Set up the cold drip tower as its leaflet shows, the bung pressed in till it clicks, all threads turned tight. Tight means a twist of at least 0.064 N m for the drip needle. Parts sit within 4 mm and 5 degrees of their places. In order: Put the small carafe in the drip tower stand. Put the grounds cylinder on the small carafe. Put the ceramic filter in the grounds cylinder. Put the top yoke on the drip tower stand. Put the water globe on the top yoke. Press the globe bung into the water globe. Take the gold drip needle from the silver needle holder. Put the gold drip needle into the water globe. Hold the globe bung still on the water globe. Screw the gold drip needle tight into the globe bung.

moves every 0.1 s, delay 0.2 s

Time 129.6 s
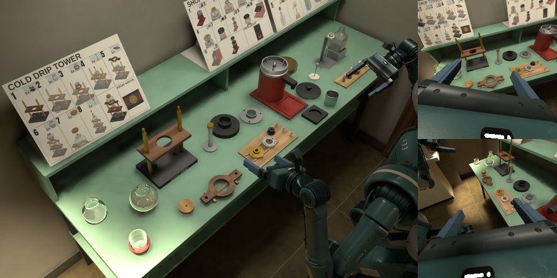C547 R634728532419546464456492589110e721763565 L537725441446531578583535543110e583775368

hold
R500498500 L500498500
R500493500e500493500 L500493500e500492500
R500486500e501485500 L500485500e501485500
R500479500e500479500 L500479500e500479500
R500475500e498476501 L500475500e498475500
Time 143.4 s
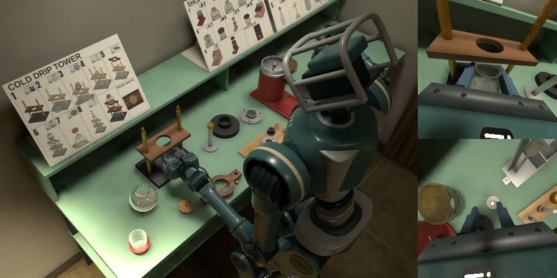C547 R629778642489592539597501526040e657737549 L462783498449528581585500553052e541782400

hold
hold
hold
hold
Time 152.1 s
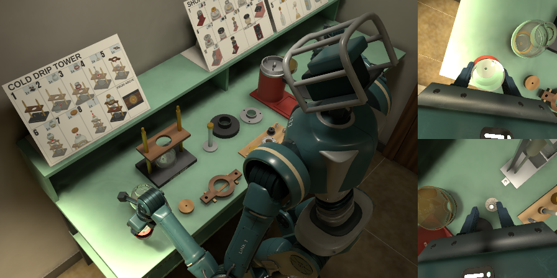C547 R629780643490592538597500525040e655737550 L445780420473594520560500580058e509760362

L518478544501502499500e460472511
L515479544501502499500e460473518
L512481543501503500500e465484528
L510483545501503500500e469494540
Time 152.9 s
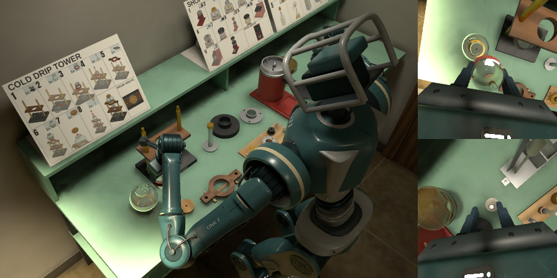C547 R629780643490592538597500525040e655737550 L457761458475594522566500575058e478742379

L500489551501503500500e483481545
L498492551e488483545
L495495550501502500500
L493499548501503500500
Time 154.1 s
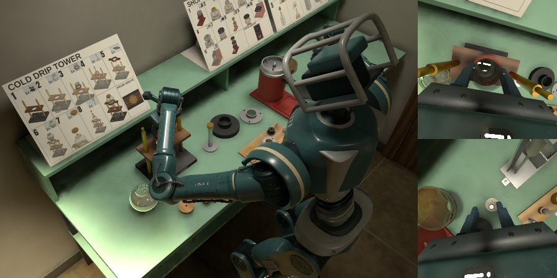C547 R629780643490592538597500525040e655737550 L455759505477594524572500570058e469734422

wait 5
L501499499
hold
L500502499
L500504500
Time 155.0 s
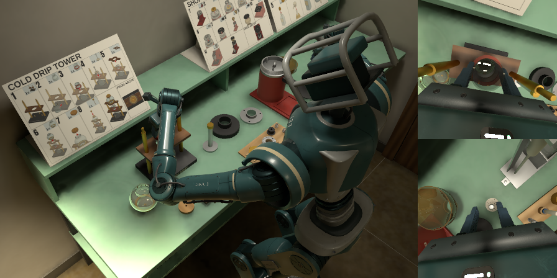C547 R629780643490592538597500525040e655737550 L455760505477594524572500570058e469734421

L500505500
L500505500
L500505500
L500505500
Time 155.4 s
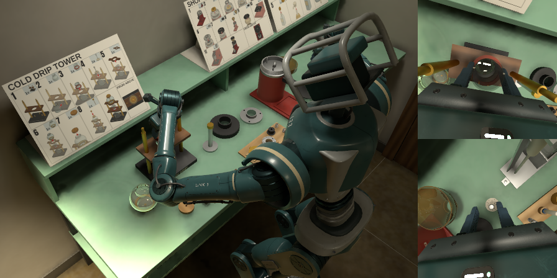C547 R629780643490592538597500525040e655737550 L455761505477594524572500570058e469735421

L500505500
L500505500
L500505500
L500504500
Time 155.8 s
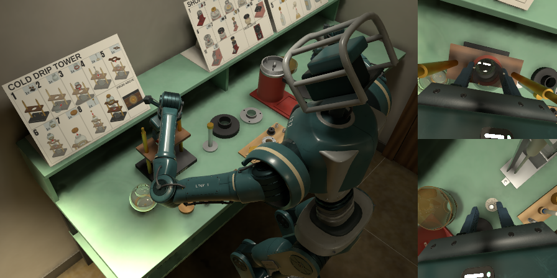C547 R629780643490592538597500525040e655737550 L455764505477594524572500570058e470736421

L500504500
L500505500
L500505500
L500504500
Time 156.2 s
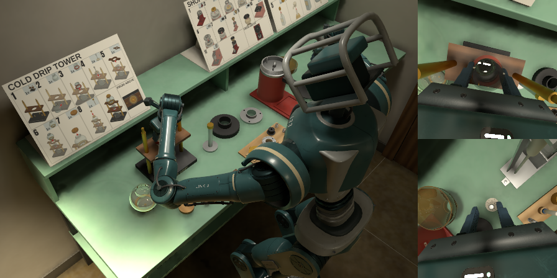C547 R629780643490592538597500525040e655737550 L455766505477594524572500570058e470736420

L500504499
L501505499
L501505500
L500504500
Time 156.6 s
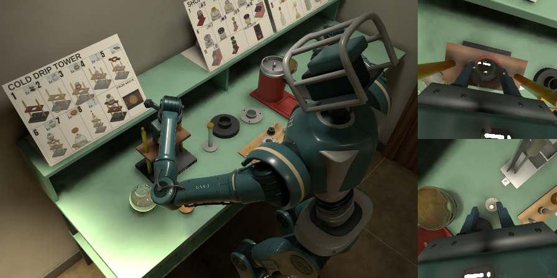C547 R629780643490592538597500525040e655737550 L455768505477594524572500570058e470737420

L500500500
hold
hold
hold
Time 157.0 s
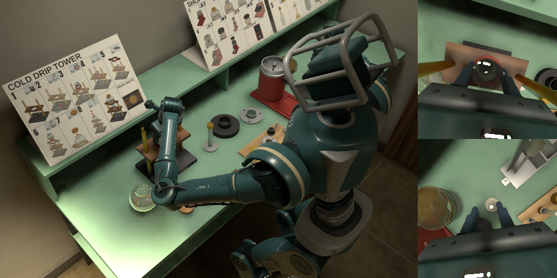C547 R629780643490592538597500525040e655737550 L455769505476594524572500570058e470737420

hold
hold
L500500500500500500512
hold
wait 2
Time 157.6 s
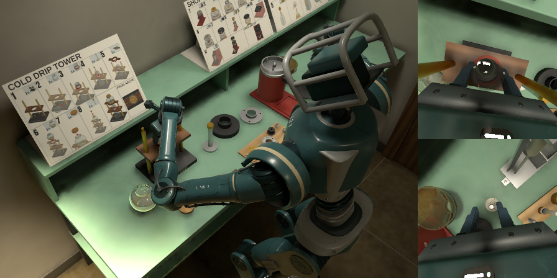C547 R629780643490592538597500525040e655737550 L455769505477594524572500570064e470737419

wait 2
R503504498500500500490 L502493499
R506508496 L504485497
R506513498 L505478494
R504517501 L506477494
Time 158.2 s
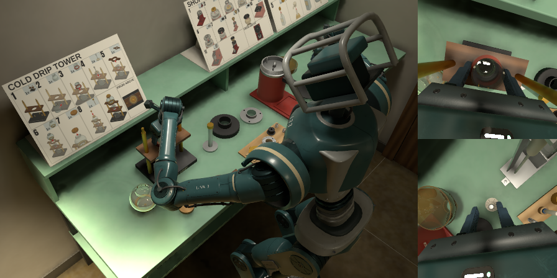C547 R630781643490592538597500525038e656737550 L455768505477594524572500570070e470737420

R501516503 L504482496
R499512504 L502490497
R499507504 L501495499
R499505502
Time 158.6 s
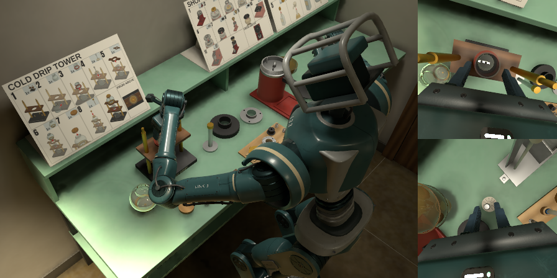C547 R631787643490592538597500525030e655739549 L457759503477594524572500570070e469734419

hold
R500501500
R500500500500501500478
hold
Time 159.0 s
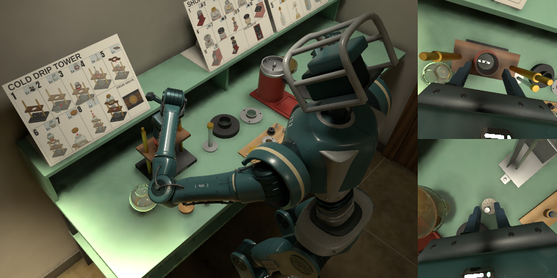C547 R631790644490592538597500525030e654740550 L458757502477594524572500570070e468733419

hold
hold
hold
hold
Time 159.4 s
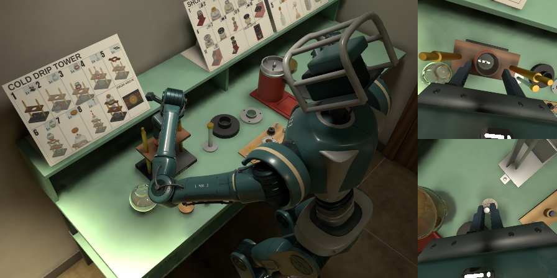C547 R631790644490592538597500524013e653740550 L458757502477594524572500570070e468734419

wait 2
R500492500 L507498497500502500500
R500482500500499500500 L516497495500505500500
R500470498500498500500 L528498494500509500500
R498460495500497500500 L537501495500512500500
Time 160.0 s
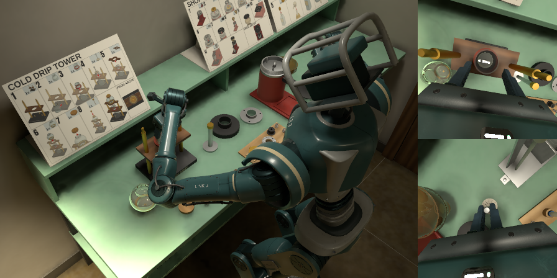C547 R631787644491592538597500524013e654739550 L460757502477594525573500568070e468734419

R496455487500495500500e516487497 L540508499500513500500
R492456480500493500500e519487494 L537514504500512500500
R489458473500493500500e521487492 L528515507500510499500
R487461469499493500500e518489492 L518513507500507499500
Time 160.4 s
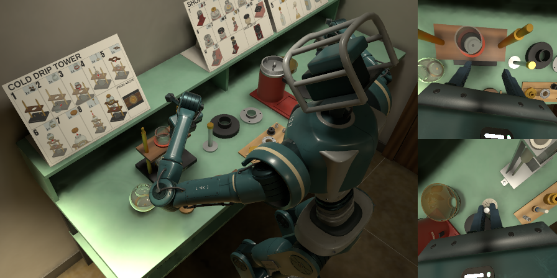C547 R630770640488592538595500530013e659734550 L476759501482594529584500554070e469736418

R484464466499493500500e515492492 L510510506500505500500
R482467464499493501500e512496492 L506506504500503500500
R480471462499492501500e508499494 L503503502
R478474461499492500500e504502496
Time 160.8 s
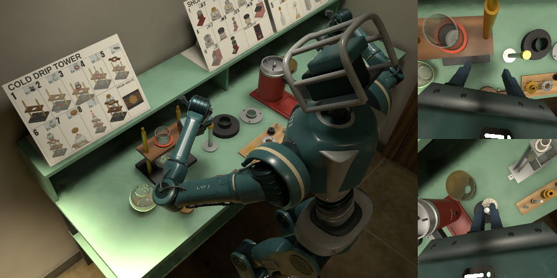C547 R623753626484592537592499540013e667729546 L483764504485594530589500545070e471739420

R476477460499493500500
R474480459499493500500
R471485458500493500500e505491499
R469489459500493501500e506487500
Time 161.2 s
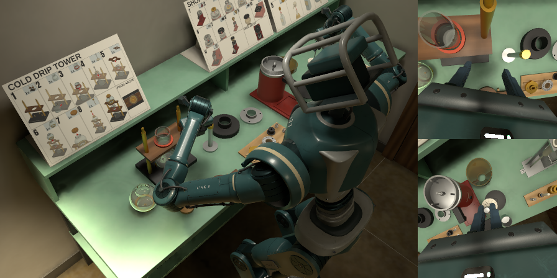C547 R613741609480592535587500550013e670730544 L483765504485594530589500545070e471740420

R467494459499493501500
R465498460499493501500
R464502464499493500500
R465506466499493500500e497477509
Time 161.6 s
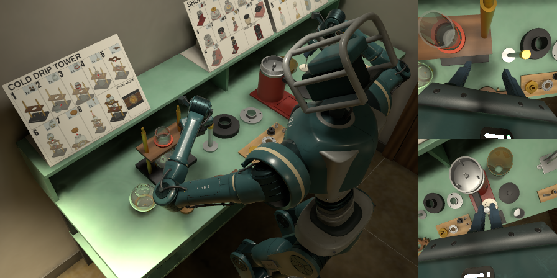C547 R600737591477592533581499559013e671725545 L483765504485594530589500545070e471740420

R469509472499494501500e493485509
R473510479499495502500e488504509
R475511482500496501500e479521511
R471515481500495500500
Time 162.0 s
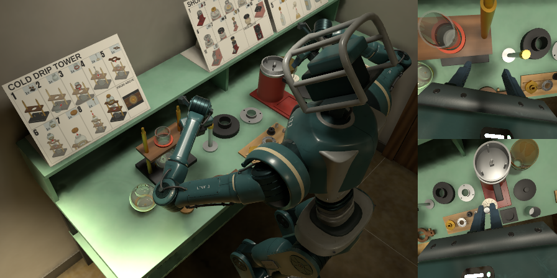C547 R586740578474592530575499566013e670716548 L483764504485594530589500545070e471740420

R465521479500493500500
R464525480500493501500
R466526484500494501500
R472523488500495500500
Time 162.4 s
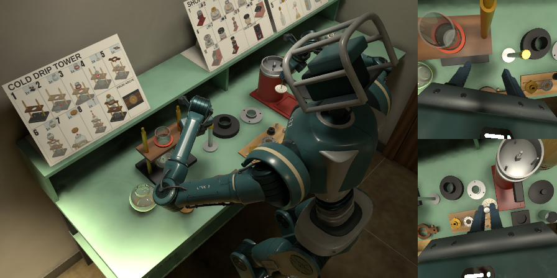C547 R572748569471592528569500572013e658728553 L483764504485594530589500545070e471740420

R480519493500496500500
R487514496500497501500
R493509498
R496505499500499500500
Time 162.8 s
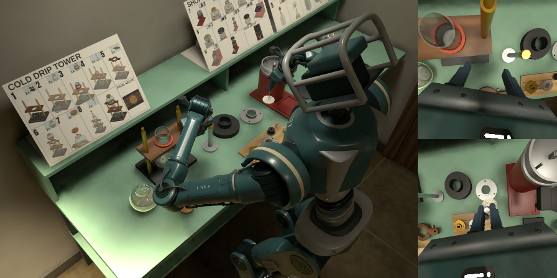C547 R561758565470592526564500577013e647737554 L483764504485594530589500545070e471740420

hold
hold
hold
R500497500 L500498500
R500491500e500492500 L500491500e500492500
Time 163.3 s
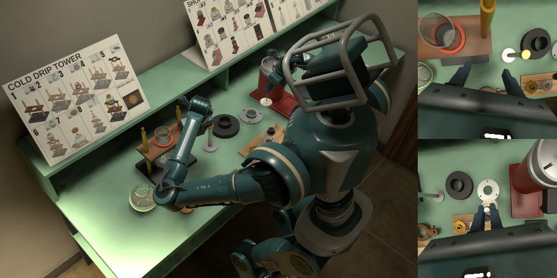C547 R560760564469592525563500578013e645739554 L483764504485594530589500545070e471740420

R500483500e500483500 L500483500e500483500
R500477500e499479500 L500477500e500479501
R500475500e498479501 L500476500e500478501
R500476500e499478501 L500477500e500478501
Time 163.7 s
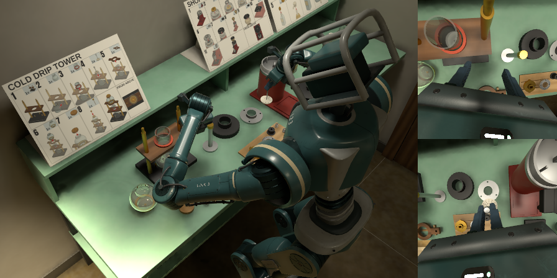C547 R560755564469592525563500578013e645735554 L483760504485594530589500545070e471736420

R500479500e500479500 L500479500e500479500
R500482500e501480499 L500481500e500480500
R500488500e502482498 L500487500e501483498
R500495500
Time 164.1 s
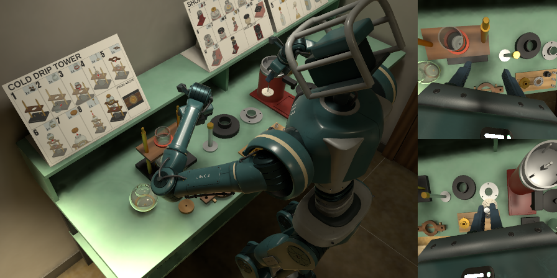C547 R560745564469592525563500578013e645726554 L483750504485594530589500545070e471726421

hold
hold
hold
L500499500
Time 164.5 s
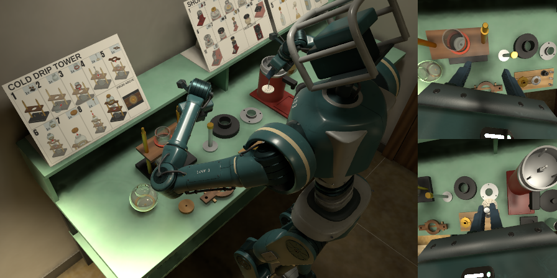C547 R560742564469592525563500578013e646721554 L483747504485594530589500545070e471722420

hold
B500503500
B500508500
B500513500
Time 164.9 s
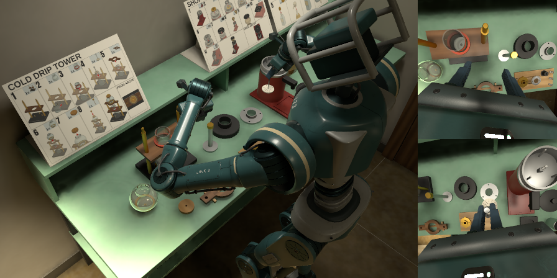C547 R560742564469592525563500578013e645721554 L483747504485594530589500545070e471722420

B500517500
B500521500
B500525500
B500528500
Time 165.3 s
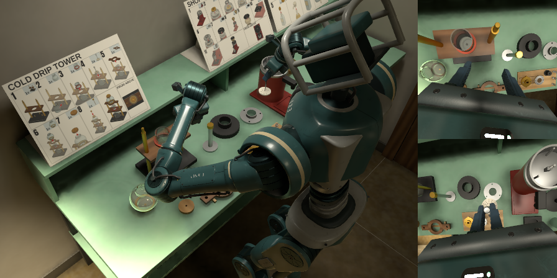C547 R555742560469592525563500578013e642721550 L479747500485594530589500545070e468722417

B500531500
B500533500
B500535500
B500536500
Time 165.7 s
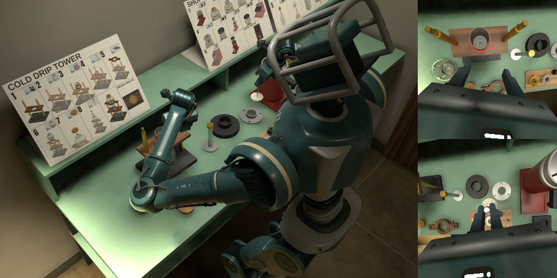C547 R546742551469592525563500578013e633721542 L470747491485594530589500545070e459722408

B500536500
B500536500
B500536501
B500535501
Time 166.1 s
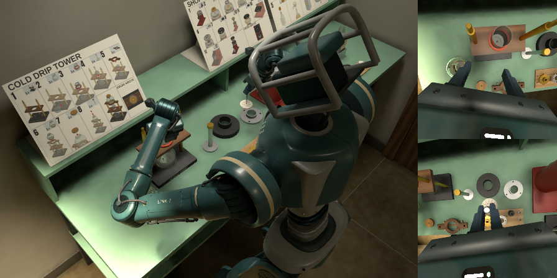C547 R534742540469592525563500578013e622721531 L458747479485594530589500545070e448722397

B500533500
B500530500
B500527500
B500524500
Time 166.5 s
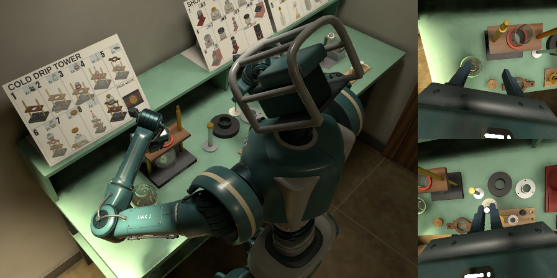C547 R523742529469592525563500578013e611721520 L447747469485594530589500545070e437722386

B500521500
B500516500
B500511500
B500507500
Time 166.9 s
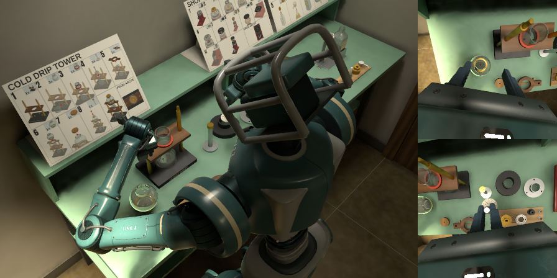C547 R516742522469592525563500578013e603721512 L440747461485594530589499545070e429722378

hold
hold
hold
hold
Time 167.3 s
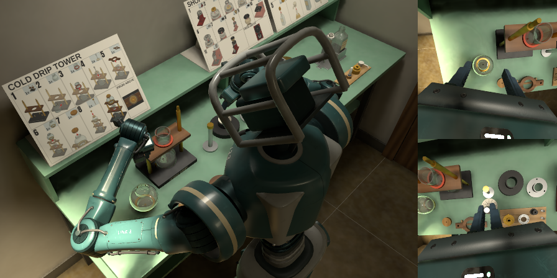C547 R514742520469592525563500578013e600721510 L438747460485594530589499545070e426722376

hold
R494499495 L507504501500502500540
R486498490500501500500 L515509502500505500500
R474497483500502500500 L525515503500509500500
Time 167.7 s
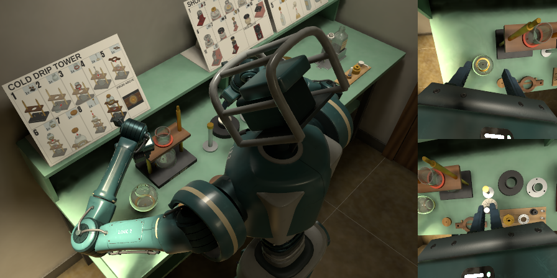C547 R514742520469592525563500578013e600721510 L438747460485594530589500545070e427722376

R464495479500502500500e456502509 L534520504500512500500
R458494478500502500500e452489512 L540523505501514500500
R454493479500503500500e449481512 L544525505501515500500
R452492481500503500500e449478509 L545526505500515500500
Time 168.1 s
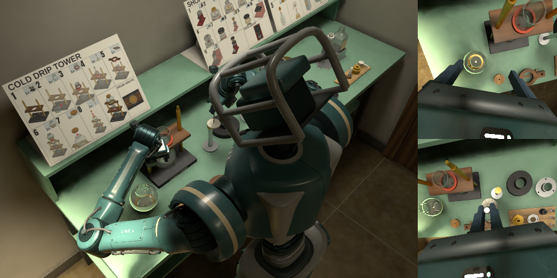C547 R501740512470592526565500576013e586724512 L451754462490594532595500531106e429726378

R451492484500503500500e449477504 L544526506500515500500
R450492488500503501500e450480498 L544526506501515499500
R449492492500503501500e452486492 L544526505501516499500
R452494496500502501500 L544527505500516500500
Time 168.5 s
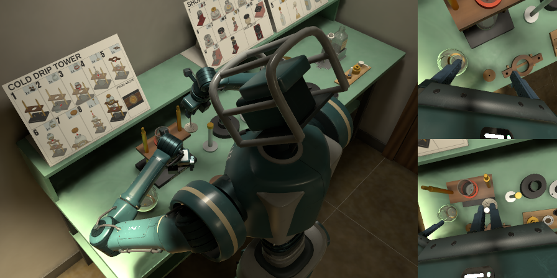C547 R480737504472592527569499573013e563715516 L471766464497594534600500508110e434732382

R457497500500502501500 L543527506500515500500
R468503502500502501500 L544527506501515499500
R480508503 L542527506501515500500
R491509503 L538526505501514500500
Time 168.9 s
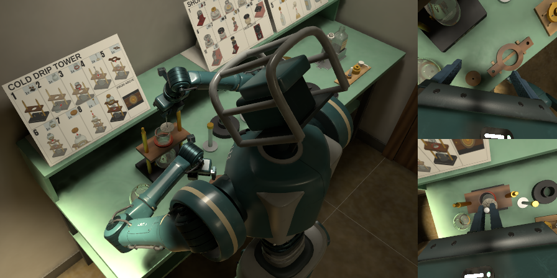C547 R460735503473592528571500570013e544709511 L490778467506594534599500484110e442738388

R498508501500500500500 L533524506501512499500
L523521505500509499500
L514517504500506500500
L507511504500503500500
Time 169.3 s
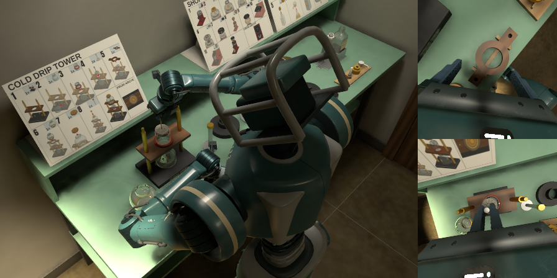C547 R456738504472592529572500570013e540710509 L506790470513594533594500465110e450743394

L503507503
hold
L500501500
hold
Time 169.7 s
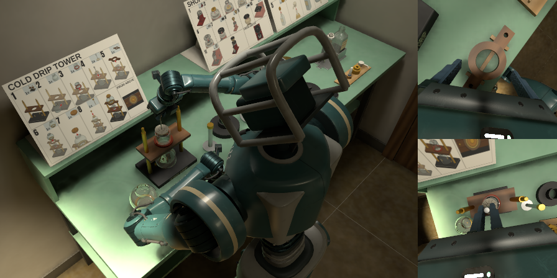C547 R456738504472592529572500570013e540710509 L509794471514594532592500461110e453744396

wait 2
R500501501
R500503503
R501504504500500501500
R501503504
R501503503
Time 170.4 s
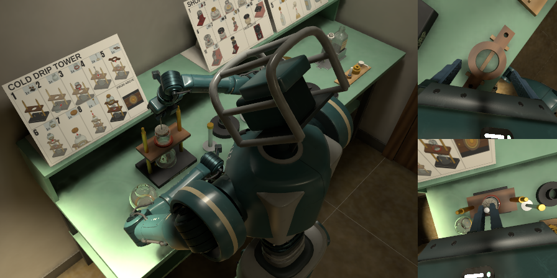C547 R456739504472592529572500570013e540710509 L509795471514594532592500461110e453744396

R500504502501500500500
R500506500
R500505500
R500505500
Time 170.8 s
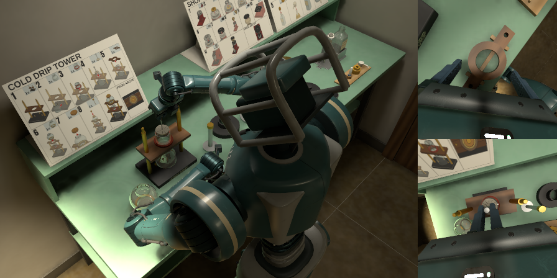C547 R457741506472591529572500570013e542711509 L509795471514594532592500461110e453744396

R500505500
R500504500
hold
hold
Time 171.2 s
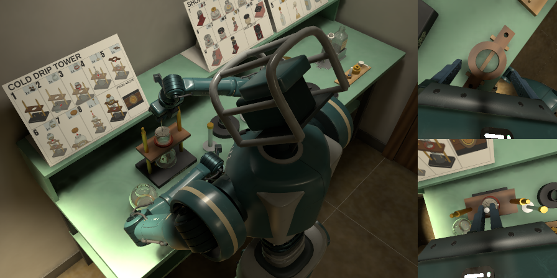C547 R457743505472591530572500570013e542712509 L508795471514594532592500461110e453744396

hold
R500506500
R500513500
R500518500
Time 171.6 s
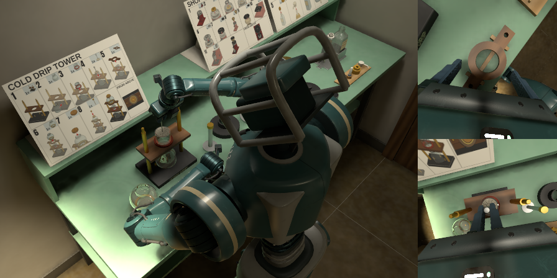C547 R457744505472591530572500570013e542713509 L508794471514594532592500461110e453744396

R500520500
R500521500
R500520500
R500516499
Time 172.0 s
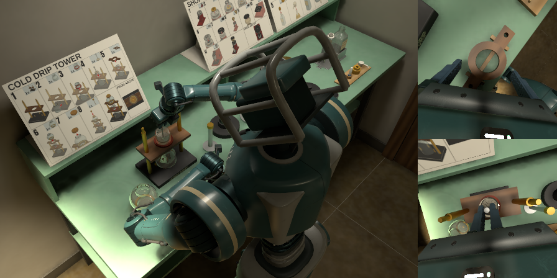C547 R457752506472591530572500570013e543716508 L508794471514594532592500461110e453744396

R500513500
R500509500
R500506500
hold
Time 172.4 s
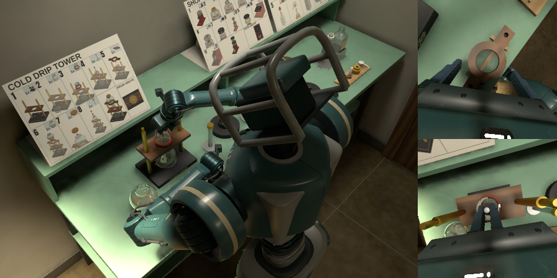C547 R457759506472591530572500570013e544719507 L509794471514594532592500461110e453744396

hold
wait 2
R500501500500500500514
hold
R500500500
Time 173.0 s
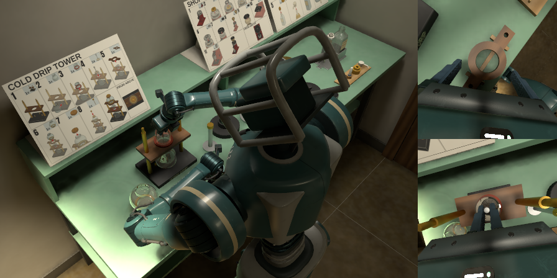C547 R457760506471591530572500570013e544719507 L509794471514594532592500461110e453744396

hold
hold
hold
R501496499 L501505502
R503492497 L502511504
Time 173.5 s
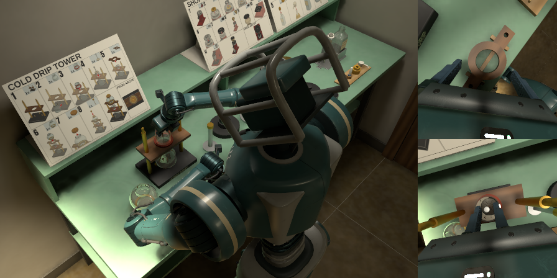C547 R457760506472591530572500570027e545720507 L509794471514594532592500461110e453744396

R504489496 L503516506501501500500
R504488496 L503519507
R503490497 L502517505
R501494499 L502512504
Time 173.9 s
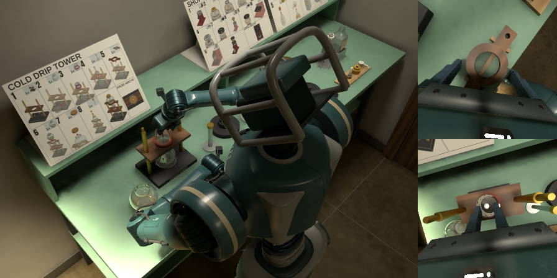C547 R458756504471591530572500570027e545719508 L509800473514593533592500460110e455745396

L501509503
R500500500 L501506502
hold
hold
